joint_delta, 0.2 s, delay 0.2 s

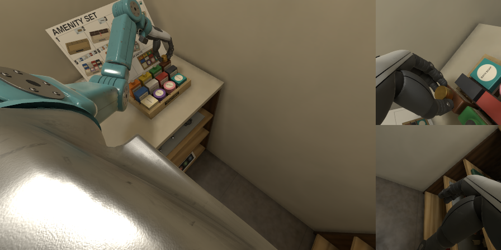R joints -46 -1 9 104 -22 -22 42, 138 -321 685, 0 0 -100, 88 -48 0, 96, tips 15 -12 123, 21 106 124, 4 106 125. L joints 35 33 25 73 37 -88 -41, 510 529 975, -2 1 -100, -98 22 2, 23, tips 17 -28 124, 24 -66 125, 7 -66 125. Torso joints 380. Base. Head 40 58. Camera 97 44 1422, 40 34 -85, 65 -76 0

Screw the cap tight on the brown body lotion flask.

R499500500501500500500500t500500500 L468379495662128516979505t498503500i500498500m500498500 E499500
